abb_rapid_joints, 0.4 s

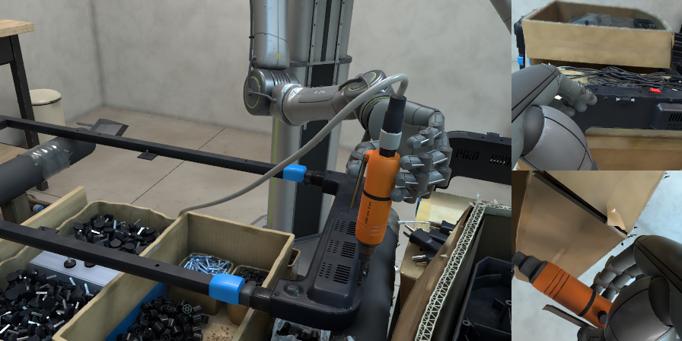R joints 16 8 94 -51 -37 -38, 749 -433 353, 47 -88 2, 88 46 -4, 38, tips 17 28 148, 25 84 149, 5 84 149, -14 84 145, -33 82 130. L joints 34 20 74 70 -79 -10, 708 168 308, -26 -60 -76, -86 50 -10, 114, tips 18 13 147, 25 -124 148, 5 -124 149, -15 -125 145, -33 -123 122. Torso joints 830. Camera 1112 -763 596, -81 38 -46, 41 91 4
T_ROB_R: MoveAbsJ [16.5,8.2,94.5,-50.6,-36.7,-38.4], vmax, fine, tool0;
T_ROB_R: g_MoveTo 38.2;
T_ROB_R: Set_thumb [17.0,28.2,147.7];
T_ROB_R: Set_index [24.7,84.2,149.4];
T_ROB_R: Set_middle [4.9,84.3,149.0];
T_ROB_R: Set_ring [-14.4,84.1,144.8];
T_ROB_R: Set_little [-33.2,81.6,130.3];
T_ROB_L: MoveAbsJ [34.4,19.8,74.3,70.4,-78.7,-9.8], vmax, fine, tool0;
T_ROB_L: g_MoveTo 114.2;
T_ROB_L: Set_thumb [17.9,12.6,147.0];
T_ROB_L: Set_index [25.1,-124.1,148.4];
T_ROB_L: Set_middle [4.8,-124.5,149.1];
T_ROB_L: Set_ring [-14.9,-125.3,144.6];
T_ROB_L: Set_little [-33.4,-123.0,122.4];
Set_torso [830.2];

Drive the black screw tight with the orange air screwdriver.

T_ROB_R: MoveAbsJ [16.3,8.0,93.7,-51.7,-36.0,-37.2], vmax, fine, tool0;
T_ROB_R: g_MoveTo 19.8;
T_ROB_R: Set_thumb [19.3,73.9,129.5];
T_ROB_R: Set_index [24.2,57.1,140.6];
T_ROB_R: Set_middle [5.4,69.5,144.8];
T_ROB_R: Set_ring [-14.0,77.2,143.8];
T_ROB_R: Set_little [-33.2,79.6,130.3];
T_ROB_L: MoveAbsJ [34.4,19.8,74.2,70.4,-78.7,-9.9], vmax, fine, tool0;
